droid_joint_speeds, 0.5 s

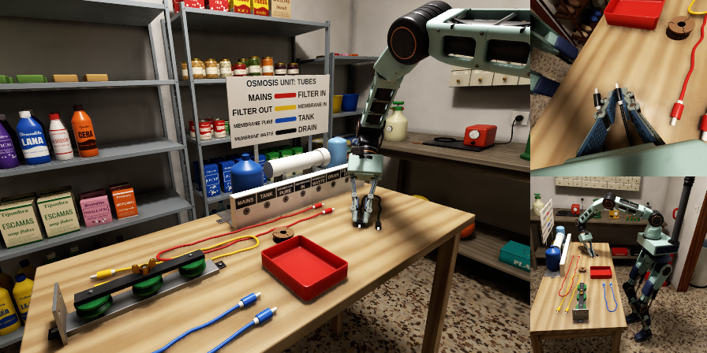R joints 21 70 -25 72 43 84 10, 462 -181 24, -21 59 -78, 94 35 1, 14. Torso joints 414. Camera 182 513 379, 64 -70 -30, -75 -66 -4

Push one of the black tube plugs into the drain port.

[0.07, -0.15, -0.02, 0.09, 0.10, 0.03, 0.19, 1.00, 0.000]
